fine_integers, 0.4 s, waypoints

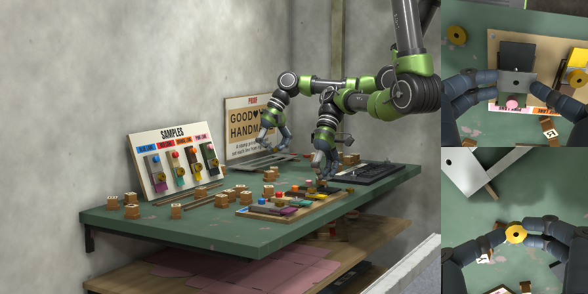R 571 -42 80, -3 -5 -100, -50 -87 6, 17, tips 0 -17 129, 12 17 131, -12 16 130. L 281 174 54, 0 0 -100, -1 100 0, 36, tips 0 27 129, 12 -26 131, -12 -26 131. Base. Camera -493 1823 435, 56 -81 -16, -82 -57 -1
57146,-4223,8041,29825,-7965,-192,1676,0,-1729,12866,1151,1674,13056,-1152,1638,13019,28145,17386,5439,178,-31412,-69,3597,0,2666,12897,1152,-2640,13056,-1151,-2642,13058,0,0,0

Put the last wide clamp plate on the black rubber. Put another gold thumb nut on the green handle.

57126,-4216,8069,29828,-7966,-190,187,0,-1290,12684,1152,1239,12851,-1151,1247,12825,27786,17367,3713,297,-31402,-60,2124,0,2122,12684,1152,-2199,12923,-1152,-2149,12863,6,-15,-3
